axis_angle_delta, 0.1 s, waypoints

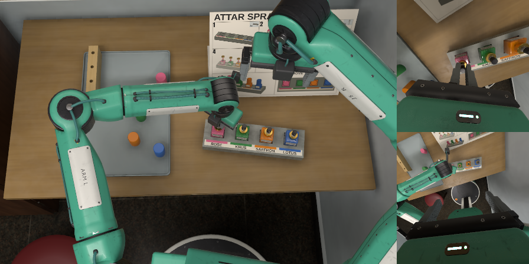R 489 -46 561, 0 1 -100, 0 -100 -1, 110. L 551 46 102, 0 0 -100, -48 -88 0, 13. Base. Camera 101 60 1344, 32 3 -95, 11 -99 0

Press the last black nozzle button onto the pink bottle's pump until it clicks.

right position: 0.0 0.0 0.0; rotation: -0.86 0.51 0.00 0.5
left position: 0.0 0.0 0.3; rotation: -0.13 0.62 0.77 0.7; gripper: 0.0
base: 0.1 -0.1 0.0
